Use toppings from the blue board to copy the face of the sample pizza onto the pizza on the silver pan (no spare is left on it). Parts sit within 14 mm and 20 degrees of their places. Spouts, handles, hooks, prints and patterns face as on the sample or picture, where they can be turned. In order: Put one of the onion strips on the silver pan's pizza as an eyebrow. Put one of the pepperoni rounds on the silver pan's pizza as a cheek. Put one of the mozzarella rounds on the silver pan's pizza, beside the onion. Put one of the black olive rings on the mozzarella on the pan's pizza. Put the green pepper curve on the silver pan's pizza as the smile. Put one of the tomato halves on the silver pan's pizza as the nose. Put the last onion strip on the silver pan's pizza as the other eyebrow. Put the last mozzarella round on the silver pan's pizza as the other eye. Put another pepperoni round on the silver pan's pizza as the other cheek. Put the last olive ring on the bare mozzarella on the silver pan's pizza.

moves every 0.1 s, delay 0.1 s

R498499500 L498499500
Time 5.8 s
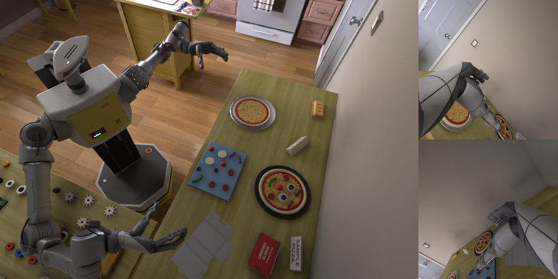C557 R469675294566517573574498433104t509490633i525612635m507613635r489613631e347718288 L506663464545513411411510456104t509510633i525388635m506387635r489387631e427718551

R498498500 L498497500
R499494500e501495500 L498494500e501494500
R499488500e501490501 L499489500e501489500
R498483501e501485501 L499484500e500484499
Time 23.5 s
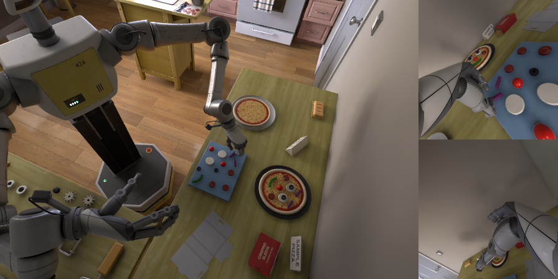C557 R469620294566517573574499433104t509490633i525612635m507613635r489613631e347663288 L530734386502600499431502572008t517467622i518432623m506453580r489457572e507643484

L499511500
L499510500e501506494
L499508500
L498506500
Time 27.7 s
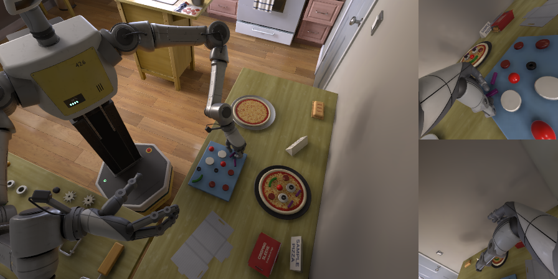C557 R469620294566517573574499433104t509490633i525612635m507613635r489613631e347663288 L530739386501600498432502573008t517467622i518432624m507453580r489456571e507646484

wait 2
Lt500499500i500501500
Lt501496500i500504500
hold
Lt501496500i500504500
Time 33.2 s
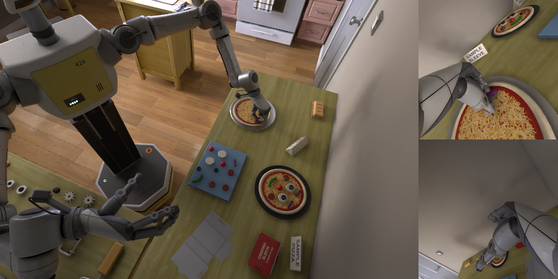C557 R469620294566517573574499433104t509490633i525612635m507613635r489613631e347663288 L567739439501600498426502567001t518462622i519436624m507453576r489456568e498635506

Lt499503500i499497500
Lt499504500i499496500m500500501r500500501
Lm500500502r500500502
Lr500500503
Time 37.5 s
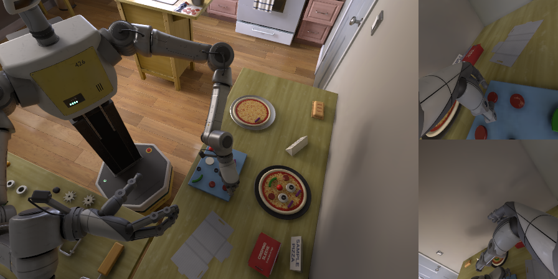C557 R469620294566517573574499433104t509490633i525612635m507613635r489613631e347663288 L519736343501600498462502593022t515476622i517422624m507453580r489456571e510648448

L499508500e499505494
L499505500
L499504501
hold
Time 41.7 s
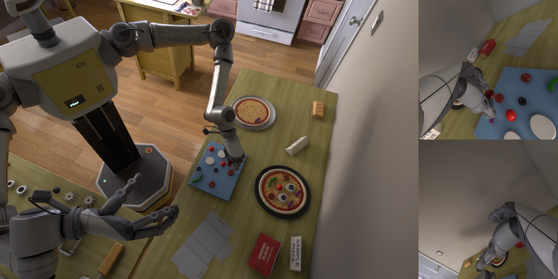C557 R469620294566517573574499433104t509490633i525612635m507613635r489613631e347663288 L526722370502600498451503587012t516470622i518430624m507453577r489456569e510632476

L512499553500494500500i500501499e489490538
L512499553500495500500e487489537
L512499553500495500500m500500501e486487534
L512500553500494500500r500500501e486485530
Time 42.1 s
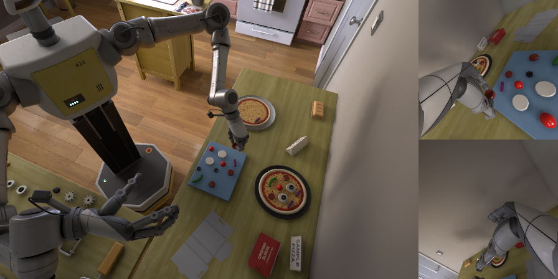C557 R469620294566517573574499433104t509490633i525612635m507613635r489613631e347663287 L532721392501600498444503583012t516470622i518430623m507453577r489456569e504627494

L513499553500494500500e485485528
L512501553501494501500
L511502553501494500500
L512502552500494500500r500500499
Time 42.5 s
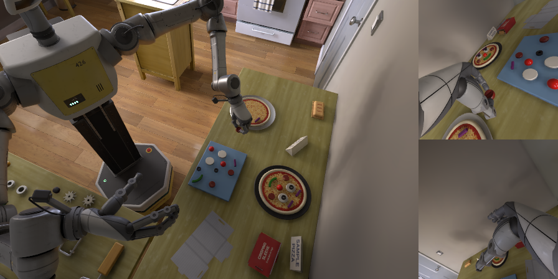C557 R469620294566517573574499433104t509490633i525612635m507613635r489613631e347663288 L538722415501600498437502578012t516470622i518430623m507453578r489456570e497620506

L512505552500494500500
L512509551500494500500m500500499
L511514548500494500500
L508521539500495500500
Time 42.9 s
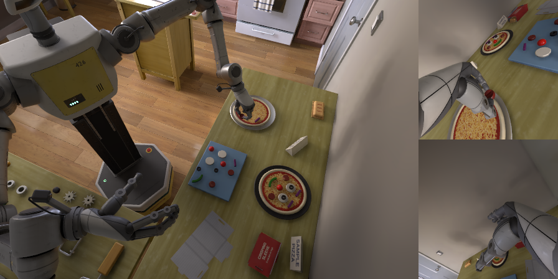C557 R469620294566517573574499433104t509490633i525612635m507613635r489613631e347663288 L544725437502600498430502572012t516470622i518430623m507453578r489456569e491618514

L505526528500496500500
L501526516
L499522506500499500500
L498515501
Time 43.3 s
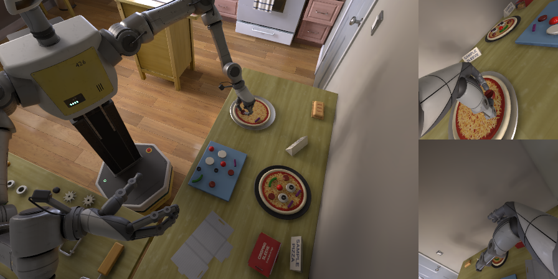C557 R469620294566517573574499433104t509490633i525612635m507613635r489613631e347663288 L547735447502600498427502569012t516470622i518430623m507453577r489456569e490628517

L498508500t500499500
L498503501i500501500
Lt500501500i500499500
hold
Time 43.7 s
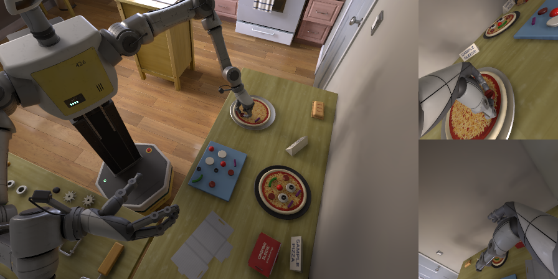C557 R469620294566517573574499433104t509490633i525612635m507613635r489613631e347663288 L547739447502600498427502568012t516470622i518430623m507453577r489456569e490630518

Lt500501500i500499500
Lt500502500i500499500
Lt499503500i499497500
Lt499505500i499495500m500500501r500500501
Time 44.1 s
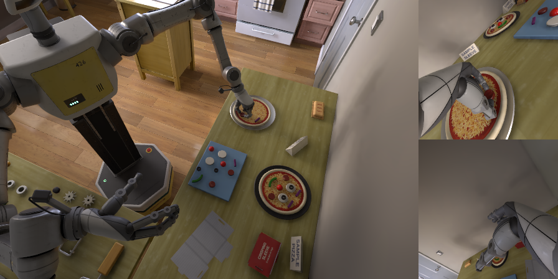C557 R469620294566517573574499433104t509490633i525612635m507613635r489613631e347663288 L547739447502600498427502568015t516471622i518428623m507453577r489456569e490630517

Li499495500m500500502r500500502
hold
Lm500500502
hold
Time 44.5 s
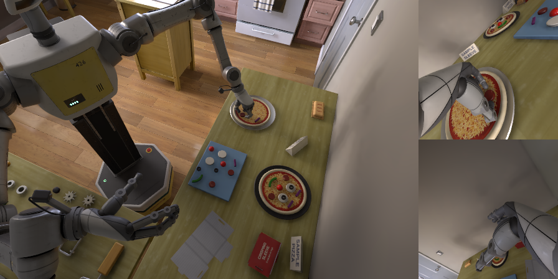C557 R469620294566517573574499433104t509490633i525612635m507613635r489613631e347663288 L547739447502600498427502568022t515476622i517423623m507453580r489456571e490630517

Lr500500501
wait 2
L499491501t499504500i499496500
L498482500t499506501i499494501
L495473495500505500500
L491468487500511500500
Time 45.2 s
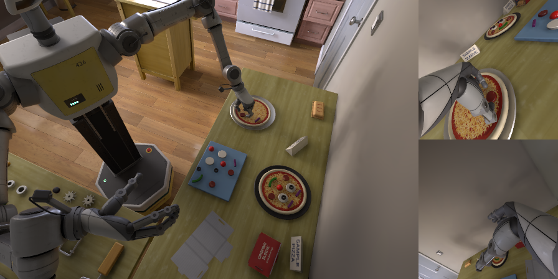C557 R469620294566517573574499433104t509490633i525612635m507613635r489613631e347663288 L546734447502600498427502569028t515480622i516418624m507453580r489456571e490624517

L486472478500516500500i500499500
L480480470500519500500
L478487465500519500500
L477491463500519500500
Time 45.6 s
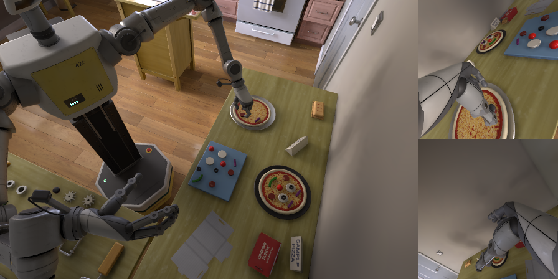C557 R469620294566517573574499433104t509490633i525612635m507613635r489613631e347663288 L540724436502600498446502584031t514482623i516417624m507453580r489456571e492618514

L476494462500520501500
L476495463500520500500e514508482
L476496462499520500500e514511482
L476498463500519501500e515512479
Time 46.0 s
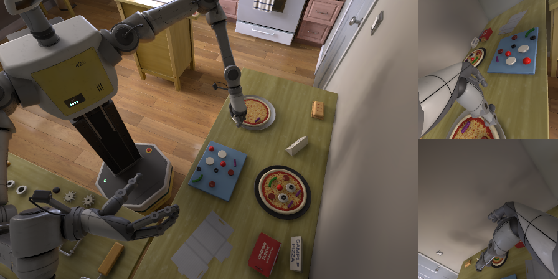C557 R469620294566517573574499433104t509490633i525612635m507613635r489613631e347663288 L530722420502600498473502596031t514482623i516416624m507453580r489456571e497619506

L476498462500519501500e516512475
L476499463500519500500
L475499462500520500500
L474500462500519501500
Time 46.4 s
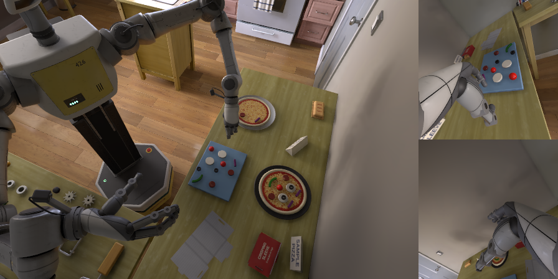C557 R469620294566517573574499433104t509490633i525612635m507613635r489613631e347663288 L520722404500600498501502600031t514482623i516416624m507453580r489456571e503624496

L474502463500519501500
L475504464499519500500
L475506465499519500500
L476508466500518500500
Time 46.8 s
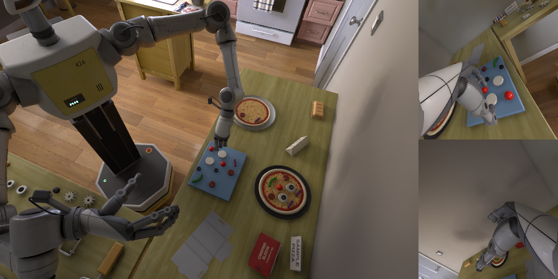C557 R469620294566517573574499433104t509490633i525612635m507613635r489613631e347663288 L509724388499600498530502595031t514482623i516416624m507453580r489456571e508630483

L480510471500516500500
L484513478500513500500
L490513487499510500500
L494511494499507500500
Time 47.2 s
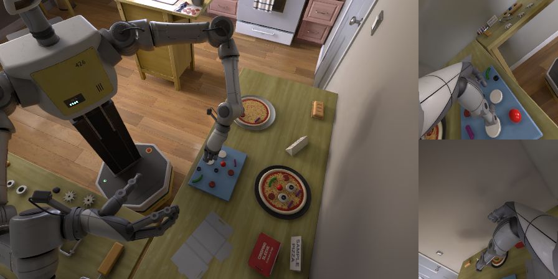C557 R469620294566517573574499433104t509490633i525612635m507613635r489613631e347663288 L502729377499600498551502586031t514482623i516416624m507453580r489456571e511638471

L497506499
hold
L499499500
hold
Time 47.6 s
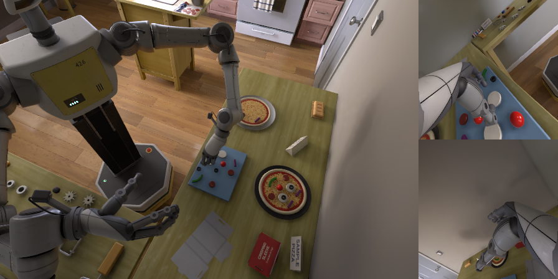C557 R469620294566517573574498433104t509490633i525612635m507613635r489613631e347663288 L501732376498600498554503584031t514482623i516416624m507453580r489456571e511640470

L499500500
L499503500
L499507501
L499509501
L499509501
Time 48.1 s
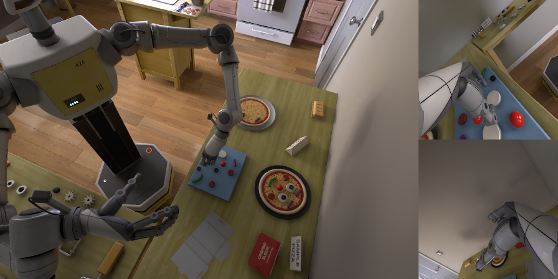C557 R469620294566517573574499433104t509490633i525612635m507613635r489613631e347663288 L501734376498600498554503584031t514482623i516416624m507453580r489456571e511642470

L499507500
L499504500
L499503500
L498502501
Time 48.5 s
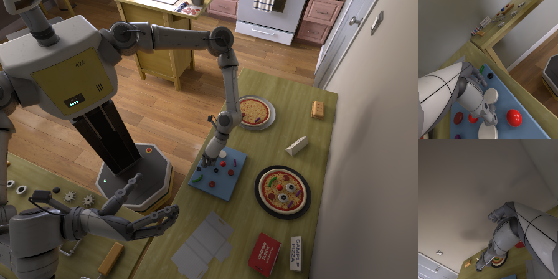C557 R469620294566517573574499433104t509490633i525612635m507613635r489613631e347663288 L501737376498600498554503584031t514482623i516416624m507453580r489456571e510644469

L498501501
hold
L499499500t500498499i500502499
Lt501495499i501505499
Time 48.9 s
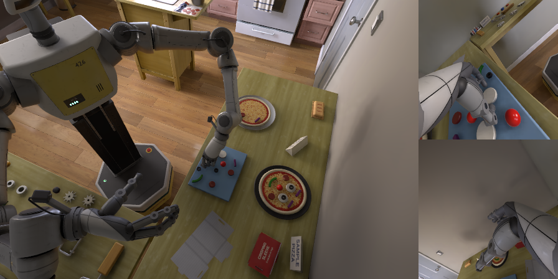C557 R469620294566517573574499433104t509490633i525612635m507613635r489613631e347663288 L501738376498600498554503584031t514482623i516417624m507453580r489456571e510644469

Lt501492499i501508499
Lt501490500i501510500
Li500505500
Lt500501500
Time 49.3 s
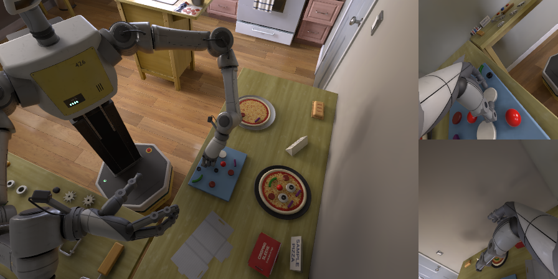C557 R469620294566517573574499433104t509490633i525612635m507613635r489613631e347663288 L501738376498600498554503584019t516474622i517425624m507453580r489456571e510644469

Lt500499499i501504498r500500499
Lt500499499i501505498m500500497r500500497
Lt500495499i501505499
Lm500500496r500500497
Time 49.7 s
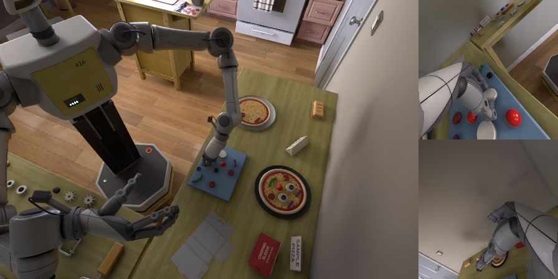C557 R469620294566517573574499433104t509490633i525612635m507613635r489613631e347663288 L501738376498600498554503584016t516473622i518428622m507453578r489456570e510644469

L499500500t500496500i500503500m500500497r500500497
L499501500t500497500i500504500m500500497
L499502501t500497500i501504499r500499498
L499502501m500500497r500499498
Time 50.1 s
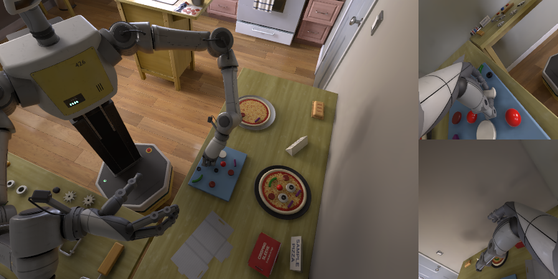C557 R469620294566517573574499433104t509490633i525612635m507613635r489613631e347663288 L501739376498600498554503584011t516469622i518432623m507453574r489456566e510645469

L498502500t500497499i500503499r500499498
Lt500497500i500502500m500499498
L499501500t500497500
Lt500497500i500502500r500500499
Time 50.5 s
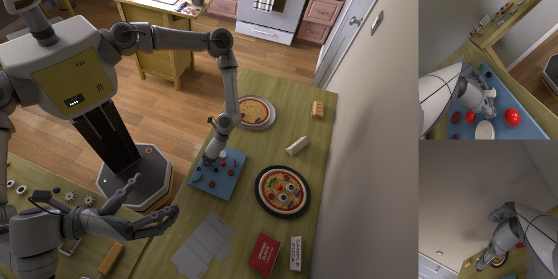C557 R469620294566517573574498433104t509490633i525612635m507613635r489613631e347663288 L501739376498600498554503584010t517469621i518433622m507453572r489455564e510645469

Lt500496500m500500499
Lt500497500
Lt500497500
Lt500498500i500501500
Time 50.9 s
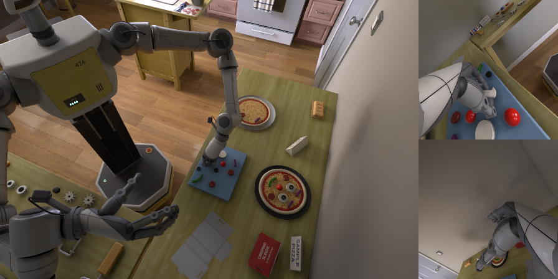C557 R469620294566517573574499433104t509490633i525612635m507613635r489613631e347663288 L501739376498600498554503584010t517469622i518433622m507452571r489455563e510645469

L498499500t500498500m500500501
L498498500t500499500m500500502r500500501
L499497500i500501500m500500503r500500502
L499495501t500498500
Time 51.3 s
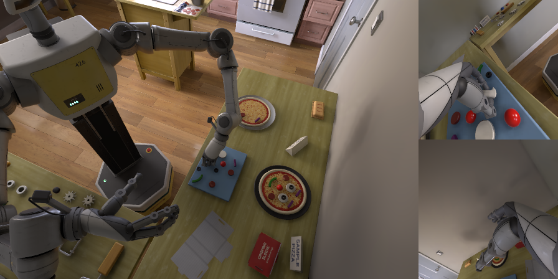C557 R469620294566517573574499433104t509490633i525612635m507613635r489613631e347663288 L501739376498600498554503584010t517469622i518433623m507452572r489455564e510645469

L499493501t500498500m500500502r500501502
L499491501
L499489500
L499489500i500502500m500500501r500500501
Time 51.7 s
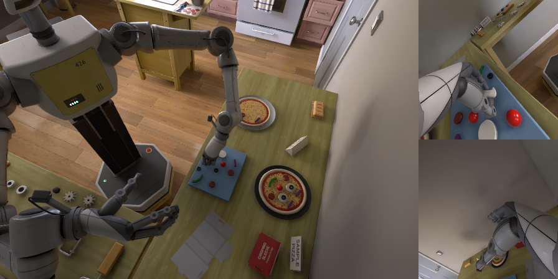C557 R469620294566517573574498433104t509490633i525612635m507613635r489613631e347663288 L501736376499600498554503584009t517468622i518433623m507453574r489456566e511642470

L499489500t499499500
L499490500
L498493500t499498500
L498497500t500498499m500500501
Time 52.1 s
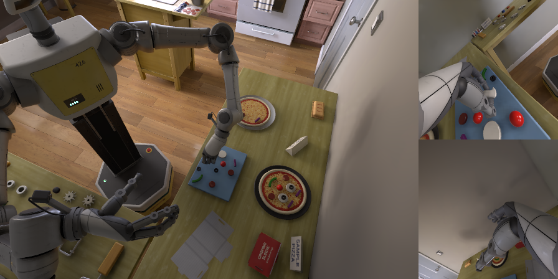C557 R469620294566517573574499433104t509490633i525612635m507613635r489613631e347663288 L501732376499600498554503584009t517468622i518433624m507453575r489456567e511640470

Lt500498499
Lt499498499r500500501
L499498501t499499500m500500501
L501491503t499499500i500503499
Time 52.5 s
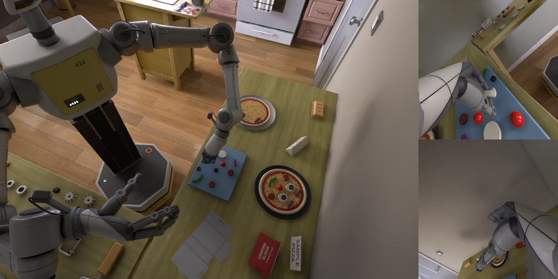C557 R469620294566517573574499433104t509490633i525612635m507613635r489613631e347663288 L501732376498600498554503584009t517468622i518433624m507453576r489456568e511640470

L505484507500498500500t499498500
L513480518500496500500t499498500i500502499
L522480529500494500500t499499500
L529484538500493500500i500501500
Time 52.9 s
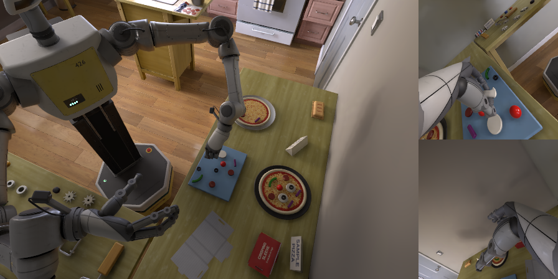C557 R469620294566517573574499433104t509490633i525612635m507613635r489613631e347663288 L507725383499600498549503587009t517468623i518433623m507453576r489456568e509634479

L533489542500493500500m500500501r500500501
L535494544501493500500
L535496544501493500500
L535498543500493500500i500501499m500500501
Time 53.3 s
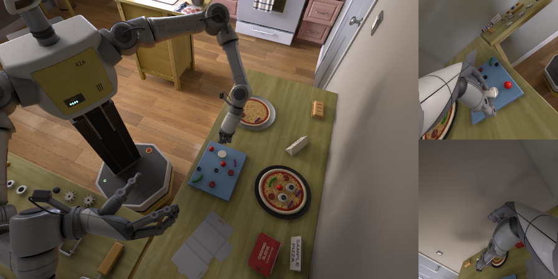C557 R469620294566517573574499433104t509490633i525612635m507613635r489613631e347663288 L522722401499600498540503592009t517468623i518433624m507453577r489456569e505630492

L535498543500493499500r500501501
L534500544501493499500
L534500544501493500500i500501500m500500501
L534502543500492500500
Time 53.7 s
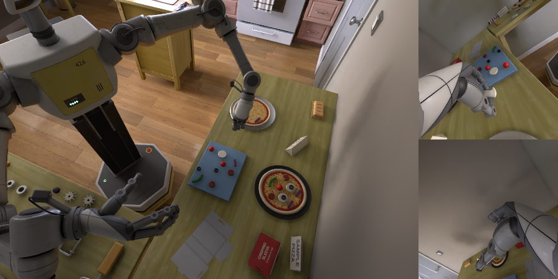C557 R469620294566517573574499433104t509490633i525612635m507613635r489613631e347663288 L538722420499600498530502595009t517468623i518433623m507453578r489457570e501628500

L535504543500492499500
L534509543501493499500
L532513540501493500500
L525519533500494500500
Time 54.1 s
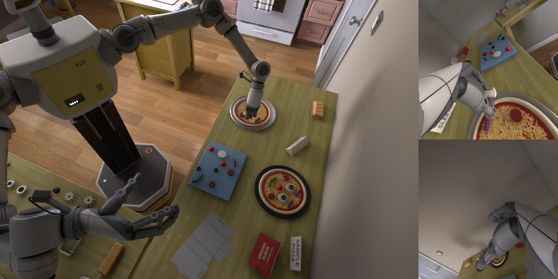C557 R469620294566517573574499433104t509490633i525612635m507613635r489613631e347663288 L554725438499600498519503598009t517468623i518432624m507453578r489457570e500632503

L518525525500495499500
L509526513501496499500
L502523504e503516491
L498516499
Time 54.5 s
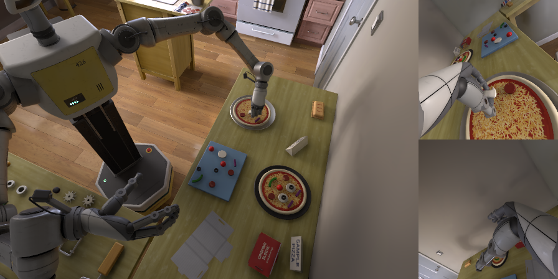C557 R469620294566517573574499433104t509490633i525612635m507613635r489613631e347663288 L559736445499600497514503599009t517468623i518432624m507453578r489457570e501640501

L498509499
L498504500i500501500
Lt500501500i500499500
hold
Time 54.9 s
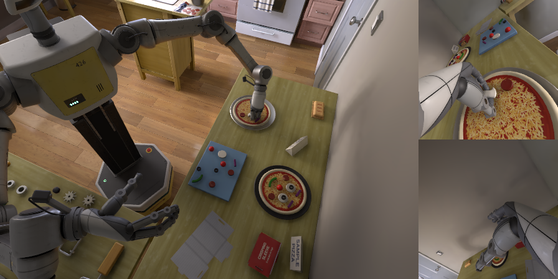C557 R469620294566517573574499433104t509490633i525612635m507613635r489613631e347663288 L559739445499600498514502599010t517468623i518432624m507453578r489457570e501642500

Lt500502500i500499500
Li500499500
Lt499503500i499497500
Lt499506500i499493500
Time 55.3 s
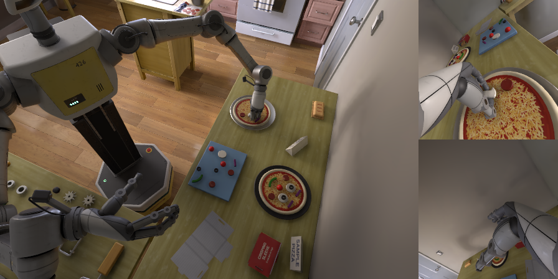C557 R469620294566517573574499433104t509490633i525612635m507613635r489613631e347663288 L559739445499600498514502599013t516470623i518430624m507453578r489457570e501642500

Lt499509500i499490500m500500501r500500501
Lt498510501i499489500
Lm500500501r500500501
Lt499504500r500500501
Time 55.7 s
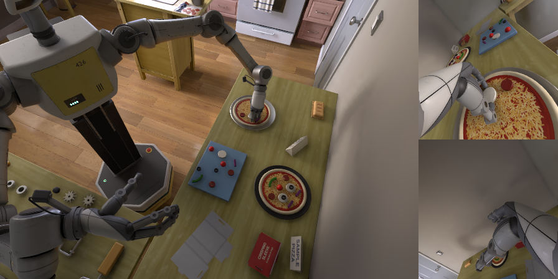C557 R469620294566517573574499433104t509490633i525612635m507613635r489613631e347663288 L559739445499600498514502599028t515480623i517418624m507453579r489457570e501642500

hold
Lm499500501
hold
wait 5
L498491500
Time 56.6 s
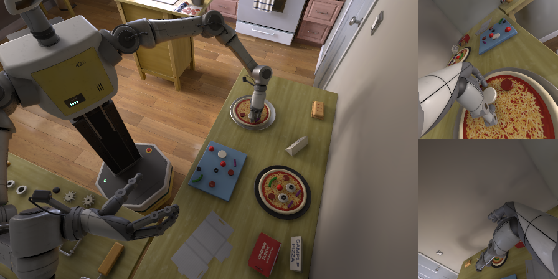C557 R469620294566517573574499433104t509490633i525612635m507613635r489613631e347663288 L559739445499600498514502599031t514482623i516417624m506453580r489457571e501642500

L498481499t500498499i500502499
L493471493500502500500t501495499i500505499
L486466486500503500500t501491500
L477470474500505500500t501496500i501505500
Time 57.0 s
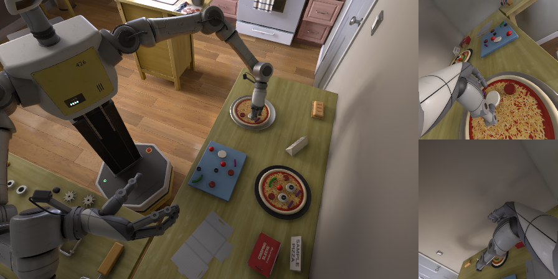C557 R469620294566517573574499433104t509490633i525612635m507613635r489613631e347663288 L557731443499600498516502599026t515479622i517420623m506453580r489457571e500634502

L469479464500506500500t500499500i500504500
L465487459499506500500t500499500i500504501
L464491458499506500500t500499500i500501500
L464494458500506501500t500493499i501506498m501500499r500500499
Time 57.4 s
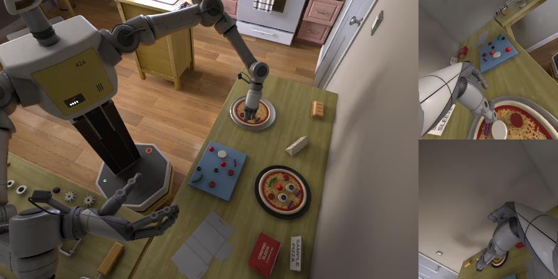C557 R469620294566517573574499433104t509490633i525612635m507613635r489613631e347663288 L545723427500600498524502597020t515476622i517425624m506453580r489457571e500628502

L463496458500506501500t500499500i500502500m501500500r500500501
L462498458499506500500t500499500i500501500r500500501
L462499459499506500500t500500501i500499501
L462499459500506501500t500499500
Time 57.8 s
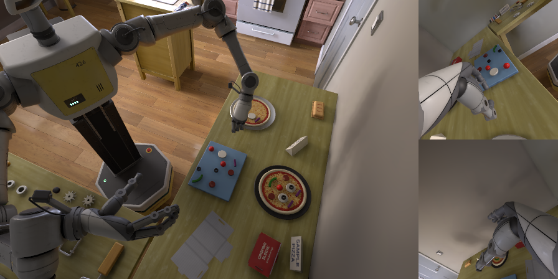C557 R469620294566517573574499433104t509490633i525612635m507613635r489613631e347663288 L529722409500600498532502595017t516473622i518427623m507453580r489457572e503629496

L463498458500507500500e511503472
L462499458499507500500r500500499
L462499459499506500500
L461501460500506501500
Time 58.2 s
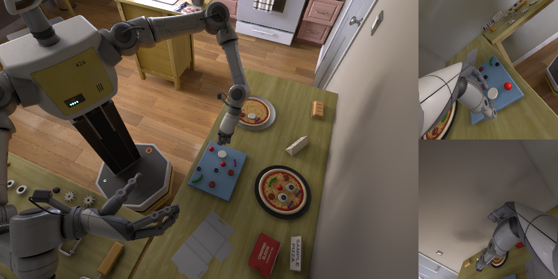C557 R469620294566517573574499433104t509490633i525612635m507613635r489613631e347663288 L513722392499600498541502591016t516472622i518427624m507453580r489457571e508630485

L461502460500506501500
L463505461500506500500
L464507463499506500500
L469511470499505500500
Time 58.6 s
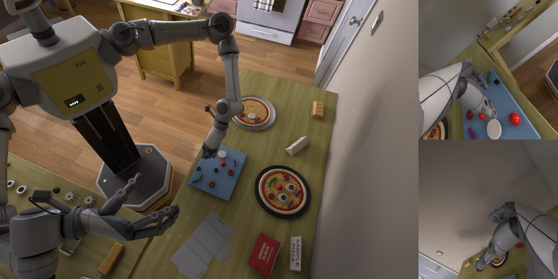C557 R469620294566517573574499433104t509490633i525612635m507613635r489613631e347663288 L497724375499600498549502587016t516472622i518427624m507453580r489457571e511634469

L476513476500504500500
L484514486500503500500
L492513493
L496508498499501500500
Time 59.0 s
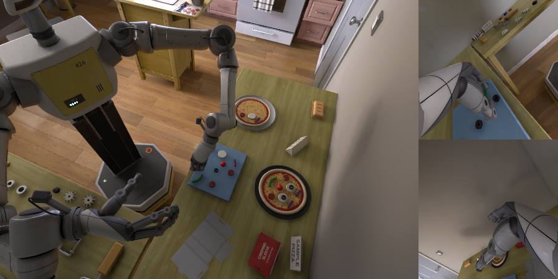C557 R469620294566517573574499433104t509490633i525612635m507613635r489613631e347663287 L489730366499600498554502584016t516472622i518427624m507453580r489457571e512638460

hold
hold
hold
L500504500
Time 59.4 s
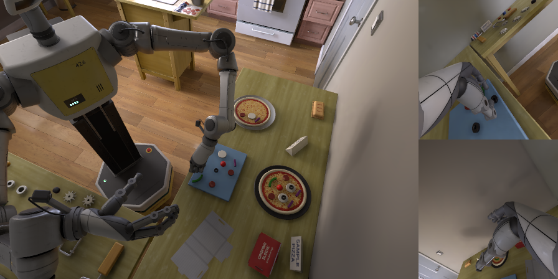C557 R469620294566517573574498433104t509490633i525612635m507613635r489613631e347663288 L488732365498600498554503584016t516472622i518427624m507453580r489457571e512639460

L500508501
L500510501
L499511501
L498510501
